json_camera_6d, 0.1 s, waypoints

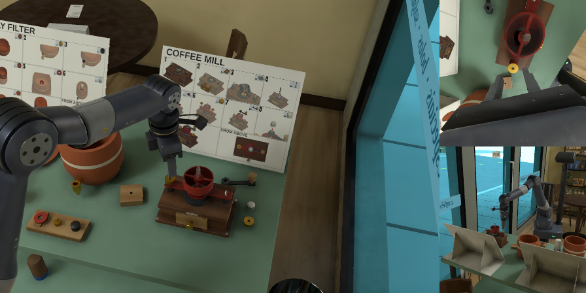R -126 45 1110, 0 70 71, 35 67 -66, 43. Base. Camera 995, 4 -70 -71
{"arm": {"position": [-0.126, 0.045, 1.110], "rotation": [0.936, -0.248, 0.251, 0.353, 0.668, -0.655], "gripper": 0.043}, "base": [0.000, 0.000, 0.000]}

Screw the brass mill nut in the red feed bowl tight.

{"arm": {"position": [-0.127, 0.049, 1.114], "rotation": [0.925, -0.243, 0.291, 0.377, 0.673, -0.637], "gripper": 0.043}, "base": [0.000, 0.000, 0.000]}
